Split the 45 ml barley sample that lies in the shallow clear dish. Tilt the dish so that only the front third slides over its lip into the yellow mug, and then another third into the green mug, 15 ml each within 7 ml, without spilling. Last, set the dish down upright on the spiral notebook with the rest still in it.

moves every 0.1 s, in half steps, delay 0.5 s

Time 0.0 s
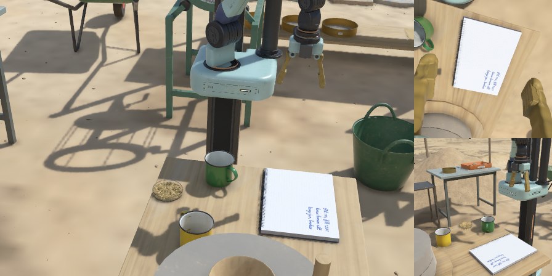C532 R572660583500600500599500485100e537595619

hold
R500506500
R500518500e500518500
R500534500e500536500
R500548500e500546500
R500554500e500544500
R499548502e500542500
R498542499e500542500
R498540499e500542500
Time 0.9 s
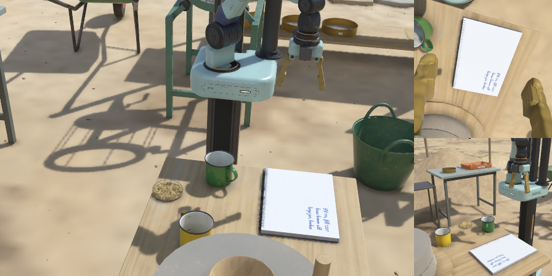C532 R572663583500600500599500485100e537596619

R500536500e499542502
R500522500e499536502
R500508500
hold
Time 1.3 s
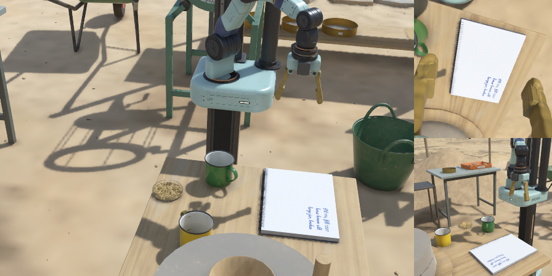C532 R572674583500600500599500485100e537605619

hold
hold
hold
R488506498502492501500
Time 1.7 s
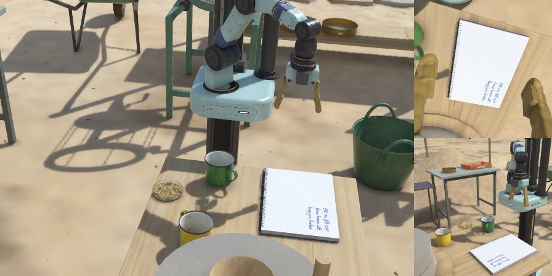C532 R572680582500600500599500485100e537614619

R470512493503482499500
R444520485505468498500
R421528482507456499500
R407536478508446502500
R403538477509442505500
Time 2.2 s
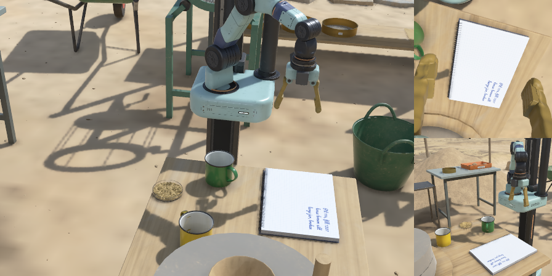C532 R572680583500600500599500485100e537614619

R402538476509440505500
R399540476511440506500
R397540475510440508500
R395538474507440508500
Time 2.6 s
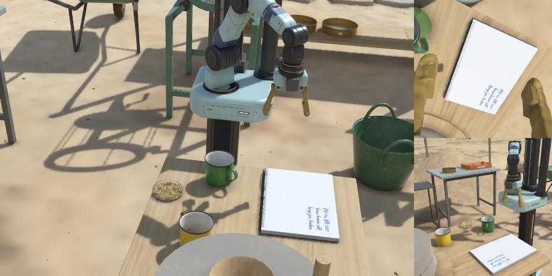C532 R562684580501600504600499506100e533613618

R396538473504440509500
R398538474506440510500
R398538474505440512500
R397538471503440511500
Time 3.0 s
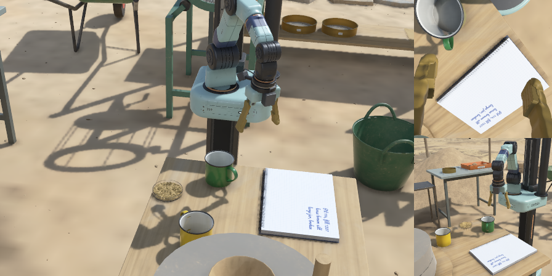C532 R541692575496599510589499546100e528614613

R397542471502440513500
R397546471502440513500
R397556471499440513500
R400562470498440512500
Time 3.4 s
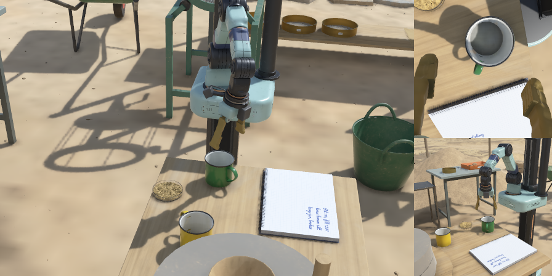C532 R520700570487598512562499579100e523617607

R404566472498442512500
R411562474498446512500
R434546480497460510500
R458528486497474505500
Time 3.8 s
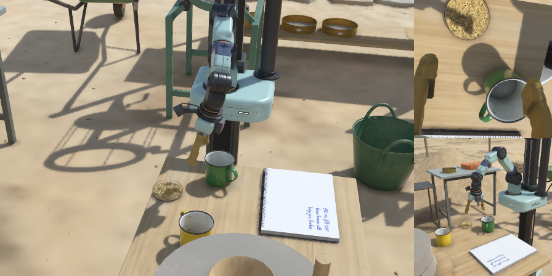C532 R499709564476597507524499597100e517621601

R478514490498486504500
hold
hold
hold
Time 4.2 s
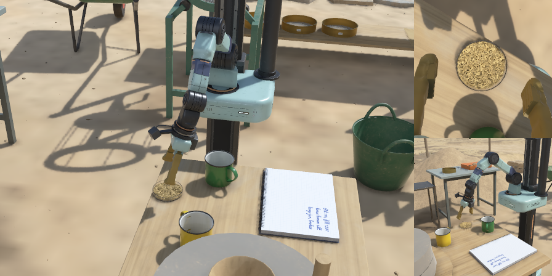C532 R480722559469595495484499599100e507629595

hold
R505506503
R512514507
R524526511
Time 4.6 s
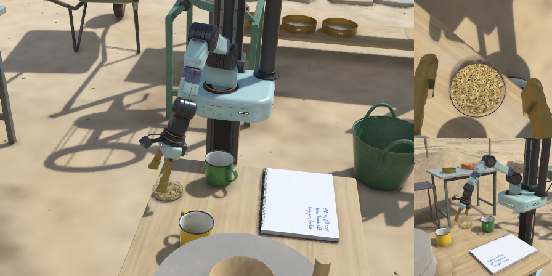C532 R474726557468594491472500596100e504632594

R531534515
R524540511
R512540507
R505530503
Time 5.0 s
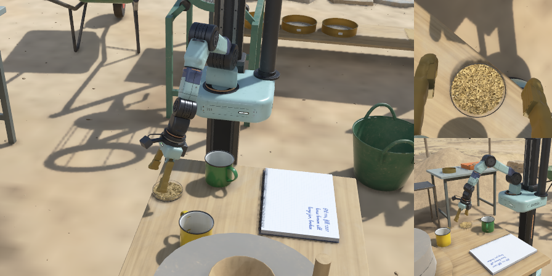C532 R474727557467594491472500596100e504632594

R502520501
hold
hold
hold
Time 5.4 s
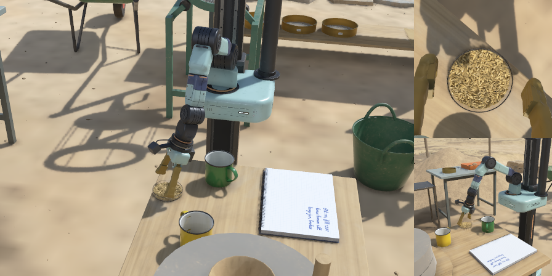C532 R479733559467594490472500596100e506635591

R499500502500500500482
hold
R500500500
hold
